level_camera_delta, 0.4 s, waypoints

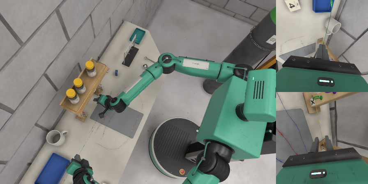R -157 1122 398, -66 68 32, -61 -74 28, 23. L -208 986 54, -34 74 59, -72 -60 34, 0. Base. Camera 2044, 9 92 39, 100 -9 0

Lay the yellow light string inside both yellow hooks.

R485517507499501501494 L500500500500500501503 B500500500
